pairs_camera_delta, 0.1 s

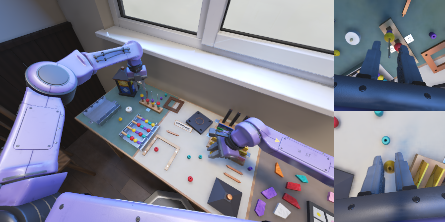R 198 185 569, -34 56 75, 5 -79 61, 21. L -151 -133 727, 0 62 79, 97 -18 14, 30. Base. Head 7 52. Camera 625, 0 -62 -79

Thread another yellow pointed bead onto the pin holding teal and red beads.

R: position x=-40 y=-52 z=+11 rotation rx=-0.3 ry=+1.4 rz=+1.8 grip=-21 | L: position x=+10 y=-4 z=-56 rotation rx=+0.0 ry=-2.0 rz=-2.6 | base forward=+0 left=+0 turn_left=+0.0 | head pan=+0.1 tilt=+0.0
